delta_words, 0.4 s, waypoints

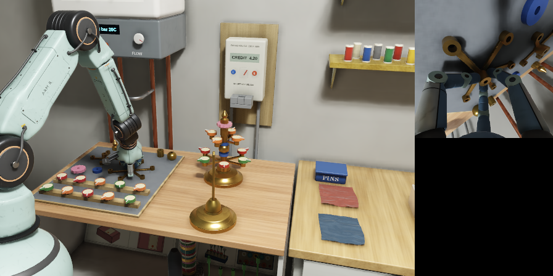R -281 650 1313, -9 85 52, -14 -53 84, 16, tips 0 -16 133, 14 7 149, -15 7 150. Base. Camera 676, 0 38 93, 100 0 0

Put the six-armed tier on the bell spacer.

R right 1 up 4 tipaway 0 close 15t500501500i490495496m510496496 B500500500
